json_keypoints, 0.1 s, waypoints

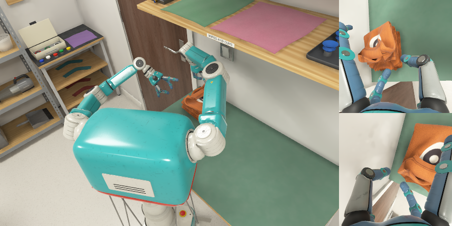R 645 -145 985, 27 -29 -92, -35 86 -38, 31, tips 0 -22 123, 96 0 109, 0 22 123, -93 0 111. L 521 29 973, -11 -71 -69, -99 15 0, 30, tips 0 22 123, 96 0 109, 0 -22 123, -96 0 109. Base. Camera -574 -404 1895, 68 28 -68, 26 -96 -14
{"right": {"points": [612.3, -109.9, 1094.9, 653.6, -166.7, 994.3, 635.7, -123.2, 975.2], "thumb": [0.0, -22.2, 123.3], "index": [95.9, 0.0, 108.7], "middle": [0.0, 22.0, 123.0], "ring": [-93.1, 0.0, 111.3]}, "left": {"points": [534.6, 114.1, 1055.9, 496.1, 32.7, 972.7, 545.9, 25.0, 972.5], "thumb": [0.0, 21.9, 122.8], "index": [95.9, 0.0, 108.6], "middle": [0.0, -21.9, 123.5], "ring": [-95.9, 0.0, 108.9]}, "base": [0.0, 0.0, 0.000]}

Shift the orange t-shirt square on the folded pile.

{"right": {"points": [608.7, -115.2, 1102.1, 649.4, -168.8, 999.6, 632.6, -124.1, 982.1], "thumb": [0.0, -22.6, 123.4], "index": [96.2, 0.0, 108.9], "middle": [0.0, 22.5, 123.3], "ring": [-96.7, 0.0, 107.9]}, "left": {"points": [528.3, 122.4, 1065.3, 490.7, 43.2, 979.5, 540.7, 35.4, 979.7], "thumb": [0.0, 23.5, 122.9], "index": [95.6, 0.0, 108.9], "middle": [0.0, -22.3, 123.4], "ring": [-96.2, 0.0, 108.7]}, "base": [0.0, 0.0, 0.001]}
